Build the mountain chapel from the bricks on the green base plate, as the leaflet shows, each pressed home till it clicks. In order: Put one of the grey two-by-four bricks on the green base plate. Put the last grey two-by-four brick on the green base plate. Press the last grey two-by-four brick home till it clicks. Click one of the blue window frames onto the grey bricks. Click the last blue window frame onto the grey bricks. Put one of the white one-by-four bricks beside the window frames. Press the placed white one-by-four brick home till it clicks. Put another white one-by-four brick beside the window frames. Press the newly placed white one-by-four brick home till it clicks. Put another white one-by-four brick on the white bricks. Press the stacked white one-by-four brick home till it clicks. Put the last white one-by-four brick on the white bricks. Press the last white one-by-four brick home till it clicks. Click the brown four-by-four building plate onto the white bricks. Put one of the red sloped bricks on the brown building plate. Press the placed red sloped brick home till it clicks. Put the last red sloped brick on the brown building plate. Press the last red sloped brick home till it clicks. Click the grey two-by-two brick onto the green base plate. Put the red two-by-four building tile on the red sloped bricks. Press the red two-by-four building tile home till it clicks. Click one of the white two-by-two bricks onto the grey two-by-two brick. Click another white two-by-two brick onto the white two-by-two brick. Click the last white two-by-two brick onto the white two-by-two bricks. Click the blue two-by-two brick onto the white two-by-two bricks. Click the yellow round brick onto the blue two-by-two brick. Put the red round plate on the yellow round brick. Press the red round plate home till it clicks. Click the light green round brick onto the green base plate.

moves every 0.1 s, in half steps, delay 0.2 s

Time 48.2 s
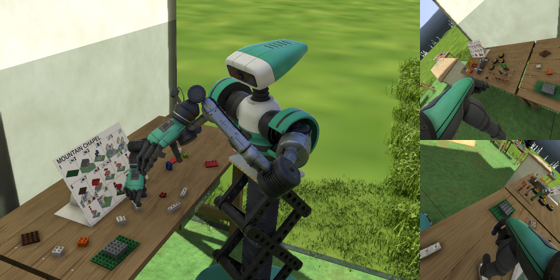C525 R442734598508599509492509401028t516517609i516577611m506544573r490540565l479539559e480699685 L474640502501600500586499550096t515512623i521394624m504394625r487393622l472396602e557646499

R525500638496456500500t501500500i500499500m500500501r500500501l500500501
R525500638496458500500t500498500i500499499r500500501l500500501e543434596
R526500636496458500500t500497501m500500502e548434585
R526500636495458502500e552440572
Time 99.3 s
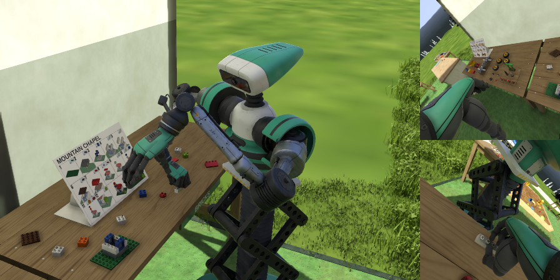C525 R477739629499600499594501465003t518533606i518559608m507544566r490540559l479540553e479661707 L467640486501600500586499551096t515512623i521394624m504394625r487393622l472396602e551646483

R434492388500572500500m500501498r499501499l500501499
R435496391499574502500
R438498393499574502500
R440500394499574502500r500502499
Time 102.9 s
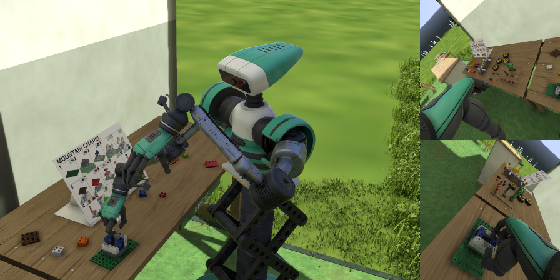C525 R427732546503600500455501411014t518526607i518567608m507544565r490542557l478541552e468700645 L467640486501600500586499551096t515512623i521394624m504394625r487393622l472396602e551646483

R505498509503500495500t498485515i499513516m500500505r500498504l501498503
R506500512503500495500t501490512i500506512l501499503
R506498512503500495500t501496506i500504506m500500502
R506500512503500495500t502500502r500500502l500500502
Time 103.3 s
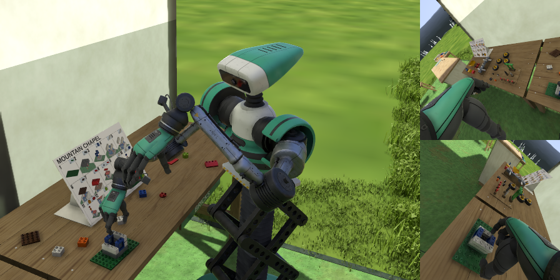C525 R428729547506600501455504411041t515509618i515586620m507544572r490540562l478539556e467699645 L467640486501600500586499551096t515512623i521394624m504394625r487393622l472396602e551646483

R506500510503500495500t499500501r500501501
R506500512503500495500t499499500r500501501l500500501
R506498512504500495500r500501501
R506500512504500495500
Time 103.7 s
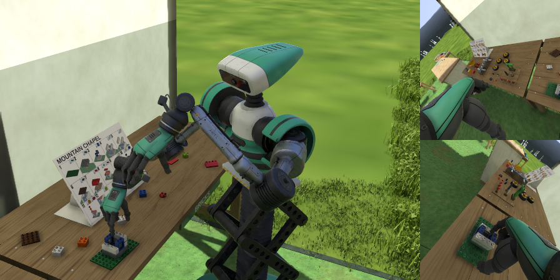C525 R429729550510599503455507411047t516504625i515590626m507544574r490540565l478538559e467699646 L467640486501600500586499551096t515512623i521394624m504394625r487393622l472396602e551646483

R506498512503500495500
R506500512503500495500
R506500512503500495500
R506500512503500495500
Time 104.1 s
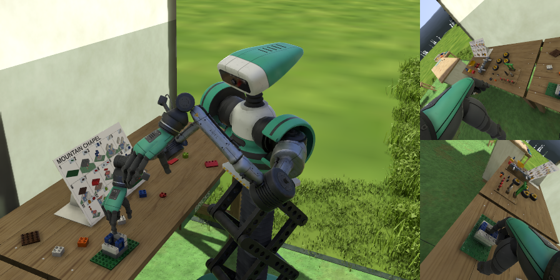C525 R431729552514599505456511411048t515504624i515590626m507544574r490540566l478539559e467698647 L467640486501600500586499551096t515512623i521394624m504394625r487393622l472396602e551646483

R506500512503500495500
R505500509503500495500
R504504506
R501508503
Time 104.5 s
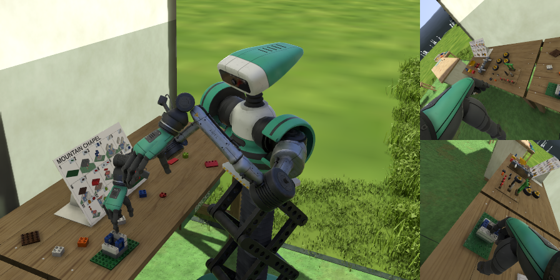C525 R432729555517598507456514411048t515503624i515590626m507544574r490540566l478539559e467698648 L467640486501600500586499551096t515512623i521394624m504394625r487393622l472396602e551646483

R500516500
R500522500
R502526501
R501528503i501502499
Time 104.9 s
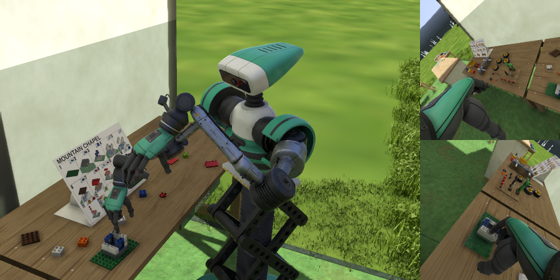C525 R432730555518598507456514411047t515503624i515588626m507544574r490540566l478539559e467699648 L467640486501600500586499551096t515512623i521394624m504394625r487393622l472396602e551646483

R501534503i501503499
R500538504i501504500
Ri500506501
R503536508
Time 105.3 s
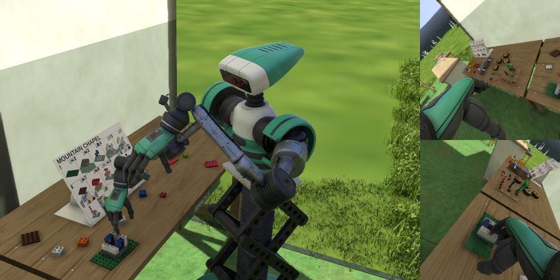C525 R432731554516599504456511411046t515503624i515586624m507544574r490540566l478539559e468699649 L467640486501600500586499551096t515512623i521394624m504394625r487393622l472396602e551646483

R506536512i500508500
R506536514i501509500
R505536513i501508500
Ri501507500
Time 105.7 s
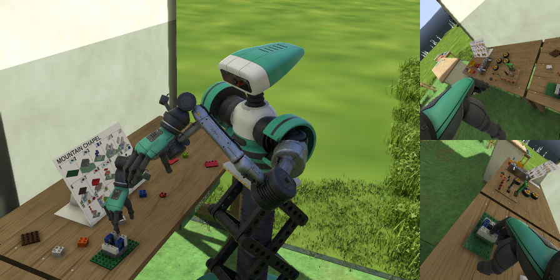C525 R432731555515599503456509411047t515503624i515588625m507544574r490540566l478539559e468700650 L468640486500600500586499551096t515512623i521394624m504394625r487393622l472396602e551646483

hold
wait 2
Li499500500m500507500r500502500
Ri501505501 Li497500500m500533494r500520501l501508504
Li495500500m501555473r501551487l503537506
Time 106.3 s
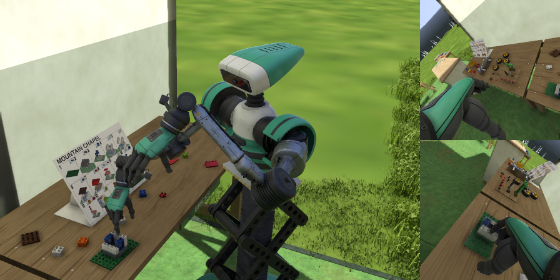C525 R432731556515599502456509411049t515503624i515591625m507544574r490540566l478539559e469700651 L468640486500600500586500551096t515512623i521394624m504394625r487393622l472396602e551646483

R502536505 Li495500500m502551457r502562458l507561486
Lm502528461r502542447l506553460
Ri500505499 Lr502515462l505527456
Lm500503492l501504474
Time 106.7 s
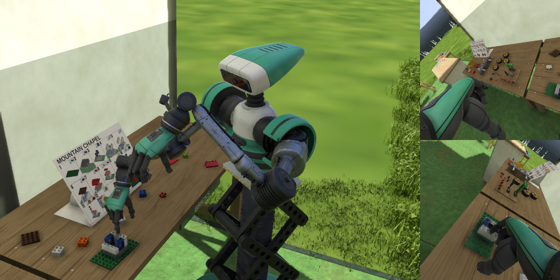C525 R432731556515599502456509411048t515503624i515591626m507544574r490540566l478539559e469700651 L468640486500600500586500551076t515512623i516395624m505448600r488445607l474435607e551646483

Ri500504499 Lm500500494l500500491
Lr500500498
R501532503i501504499 Lr500500498l500500498
R500522500 Ll500500498
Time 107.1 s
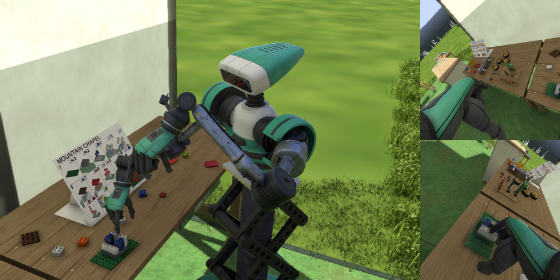C525 R432731556515599502456509411049t515504624i515591626m507544574r490540566l478539559e469700651 L468640486500600500586500551071t515512623i515395624m506457577r490460569l479461564e551646483

R497512496 Lr500500498
R497504496i501503500 Ll500500498
R499488497
R499462502
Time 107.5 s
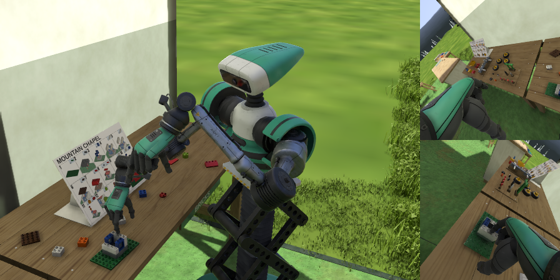C525 R432731556516599504456510411049t515504624i515591625m507544574r490540566l478539559e468700650 L467640486501600500586499551072t515512623i515395624m506456574r490460567l479462562e551646483

R496432518503502499500i499500500
R489410546501504503500i499497500
R482404574499506506500
R477406593497506507500
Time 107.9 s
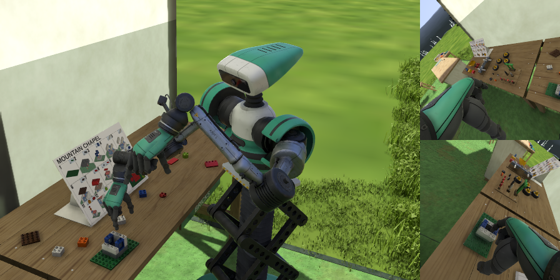C525 R432724556518598507456514412050t515503624i516594625m507544574r490540566l478539559e466697649 L467640486501600500586499551072t515512623i515395624m506456574r490460566l479461560e551646483

R474412605496506509500
R474416610496508509500
R473418611497508510500
R475420612497508510500
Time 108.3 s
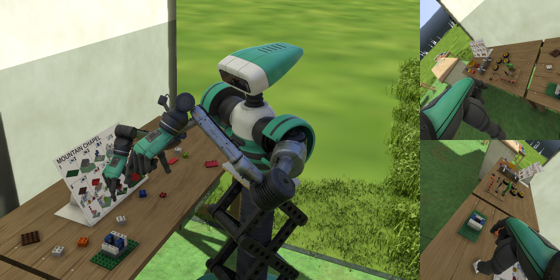C525 R428707571514599504452511413049t515503624i515591625m507544574r490540566l478539559e464692662 L467640486501600500586499551072t515512623i515395624m506456574r490460566l479461560e551646483

R472420613497508510500
R472422613498508508500
R473424611498508508500
R476432606498506508500
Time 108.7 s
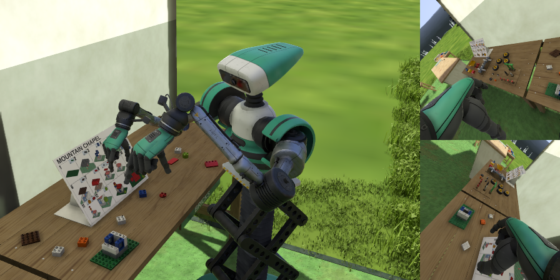C525 R422689597505600501445503416049t515503624i515591625m507544574r490540566l478539559e465685679 L467640486501600500586499551072t515512623i515395624m506456574r490460566l479461560e551646483

R478450592499506506500
R482476569
R487496545
R495504520500500500500
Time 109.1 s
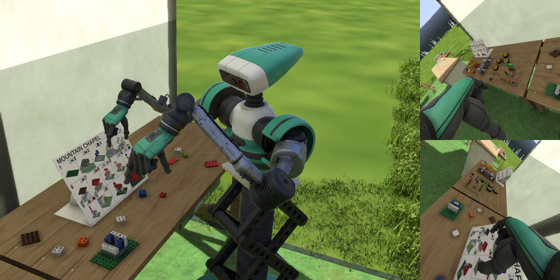C525 R417675618499600499441498419049t515503624i515591625m507544574r490540566l478539559e470679692 L467640486501600500586499551072t515512623i515395624m506456574r490460566l479461560e551646483

hold
R500500500
hold
hold
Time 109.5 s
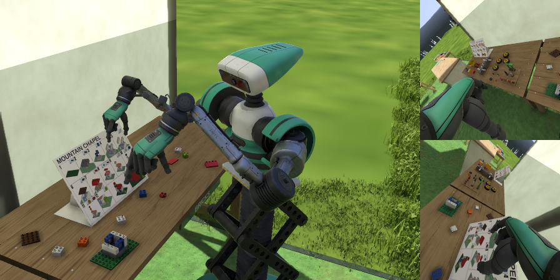C525 R416675623499600498441498420049t515503624i515591625m507544574r490540566l478539559e472679694 L467640486501600500586499551072t515512623i515395624m506456574r490460566l479461560e551646483

B500499496
B499498488
B497496477
B495495466
B494493456
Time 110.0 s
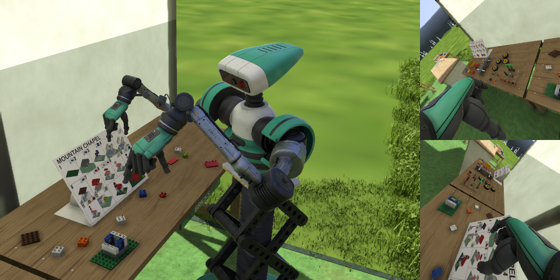C525 R416675625499600499439498420049t515503624i515591625m507544574r490540566l478539559e473679695 L465640487501600500587499550072t515512623i515395624m506456574r490460566l479461560e549646484

B493492447
B492490439
B491489432
B490488426
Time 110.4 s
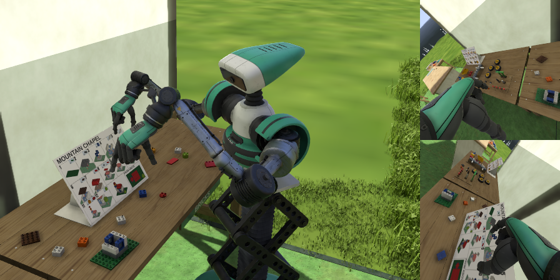C525 R420675645499600499431498428049t515503624i515591625m507544574r490540566l478539559e485679708 L453640502501600500592499539072t515512623i515395624m506456574r490460566l479461560e535646489

B489487421
B488487417
B488487415
B488487415
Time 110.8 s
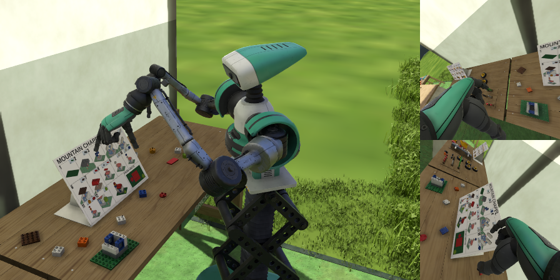C525 R432675678499600499417498444049t515503624i515591625m507544574r490540566l478539559e509679726 L435640531501600500598499519072t515512623i515395624m506456574r490460566l479461560e513646502

B488487416
B489487418
B490488421
B490488427
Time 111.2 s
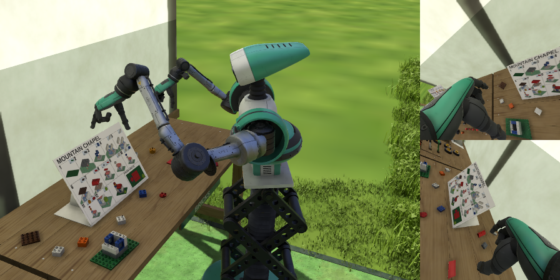C525 R452675709498600499407498463049t515503624i515591625m507544574r490540566l478539559e542679740 L424640565501600500600499498072t515512623i515395624m506456574r490460566l479461560e492646522

B491489433
B492490441
B493492449
B494494459
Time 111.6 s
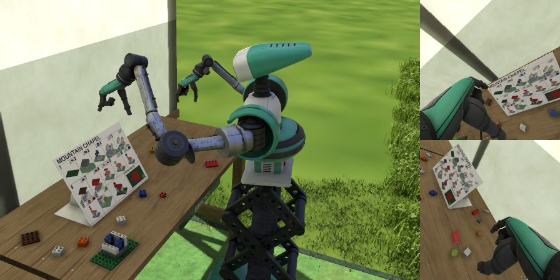C525 R479675735498600500401498484049t515503624i515591625m507544574r490540566l478539559e572679746 L420640601501600500597499477072t515512623i515395624m506456574r490460566l479461560e477646543

B496495469
B498497479
B499498490
B500499494
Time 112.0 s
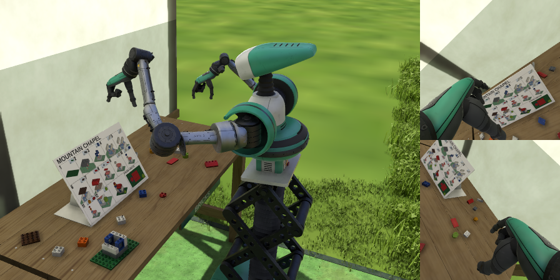C525 R500675749498600500400498499049t515503624i515591625m507544574r490540566l478539559e590679747 L422640625501600499593499462072t515512623i515395624m506456574r490460566l479461560e471646557

B501498489
B503497478
B504495467
B505493457
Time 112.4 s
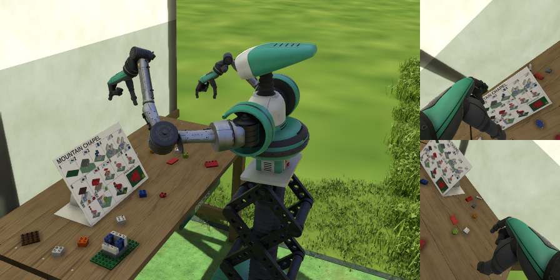C525 R504675752498600500400498502049t515503624i515591625m507544574r490540566l478539559e594679747 L422640630501600500592499460072t515512623i515395624m506456574r490460566l479461560e469646560

B506491448
B507490440
B508490433
B508489427
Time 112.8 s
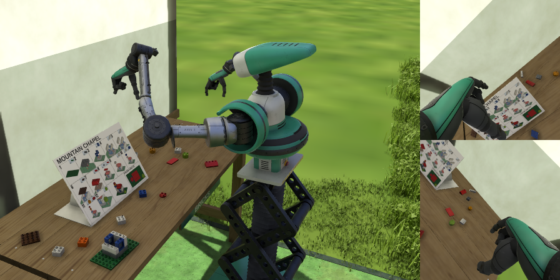C525 R516675760498600500401498511049t515503624i515591625m507544574r490540566l478539559e607679746 L422640646501600500587499451072t515512623i515395624m506456574r490460566l479461560e461646576

B508488422
B509487418
B509486415
B510486414
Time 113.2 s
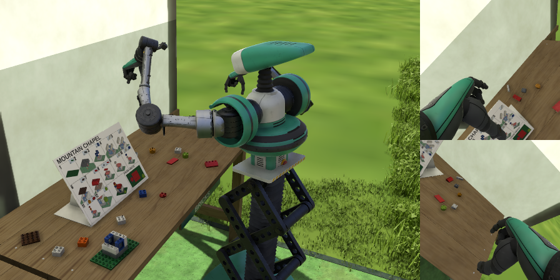C525 R545675775499600501406498533049t515503624i515591625m507544574r490540566l478539559e630679742 L429640685501600499574499433072t515512623i515395624m506456574r490460566l479461560e452646604

B509486415
B509487417
B509487420
B509488424
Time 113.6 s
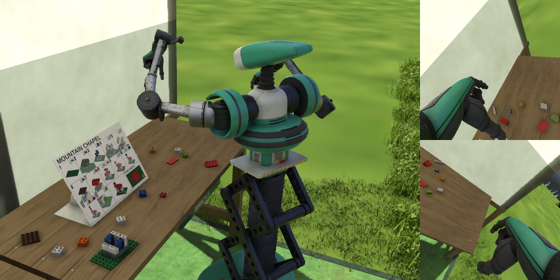C525 R577675783499600501415498552049t515503624i515591625m507544574r490540566l478539559e654679731 L444640720500600499558499419072t515512623i515395624m506456574r490460566l479461560e449646640

B508489430
B507490437
B506491445
B505493453
